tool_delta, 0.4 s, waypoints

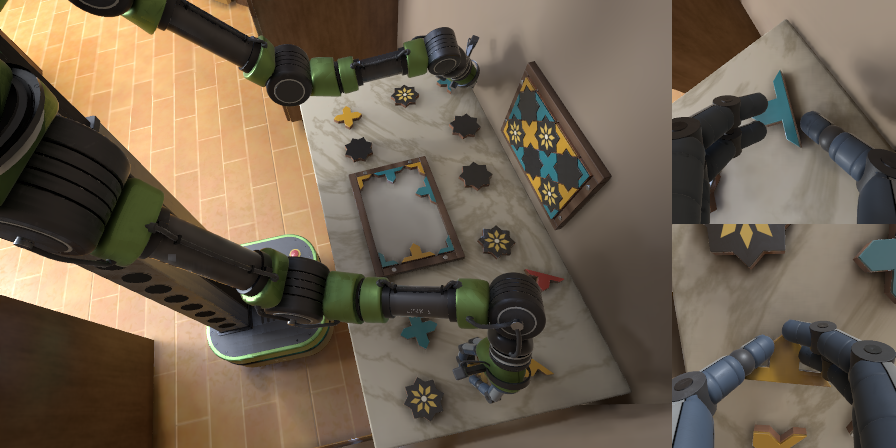R 165 787 64, -22 97 -1, -29 -5 96, 11, tips 0 -16 144, 12 7 144, -12 17 147. L 233 782 828, 4 75 66, 87 31 -39, 24, tips 0 21 145, 12 -20 146, -12 -20 146. Camera 1670, -11 89 44, 99 12 0

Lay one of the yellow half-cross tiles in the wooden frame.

R511555475487430537489t500510497i500498499m500487496 L500500499500500500499t500500500i500500500m500500500
